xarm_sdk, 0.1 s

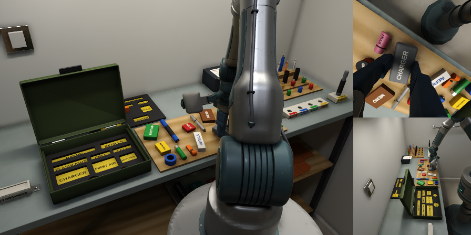R 434 -231 899, -2 5 -100, -27 96 5, 46. Base. Camera -265 309 1572, 73 -37 -57, -44 -90 2
arm.set_servo_cartesian([433.7, -230.6, 899.0, 176.9, -0.3, -164.4])
arm.set_gripper_position(430)
base.move(0.0, 0.0, 0.0)

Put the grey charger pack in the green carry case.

arm.set_servo_cartesian([433.9, -206.9, 935.5, 177.0, -0.1, -160.7])
arm.set_gripper_position(403)
base.move(0.0, -0.1, 0.0)
